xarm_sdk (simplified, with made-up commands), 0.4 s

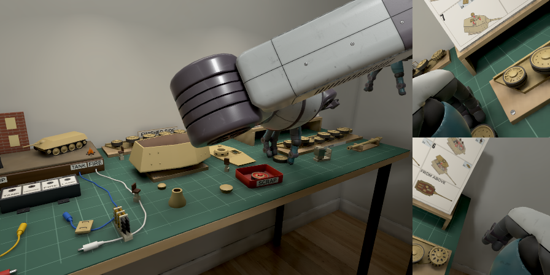R 628 -293 221, 0 0 -100, 100 0 0, 119, tips 21 -14 152, 30 130 154, 6 130 155. L 572 223 20, 1 0 -100, -98 -19 -1, 58, tips 21 -19 153, 30 -96 155, 6 -97 155. Camera -134 773 331, 89 -35 -28, -36 -93 1
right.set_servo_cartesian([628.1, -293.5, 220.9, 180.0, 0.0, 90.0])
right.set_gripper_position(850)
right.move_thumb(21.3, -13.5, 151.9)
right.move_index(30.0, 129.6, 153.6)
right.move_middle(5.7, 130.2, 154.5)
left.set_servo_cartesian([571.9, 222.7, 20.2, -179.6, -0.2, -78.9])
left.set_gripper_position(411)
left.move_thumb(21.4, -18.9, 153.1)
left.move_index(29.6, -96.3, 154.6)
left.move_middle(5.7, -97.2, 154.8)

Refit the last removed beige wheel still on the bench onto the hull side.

right.set_servo_cartesian([628.4, -293.4, 220.8, 180.0, 0.0, 90.0])
left.set_servo_cartesian([571.1, 223.0, 16.3, -179.5, -0.2, -78.9])
left.set_gripper_position(213)
left.move_thumb(21.5, -31.7, 153.2)
left.move_index(29.6, -85.4, 154.6)
left.move_middle(5.7, -85.5, 154.8)
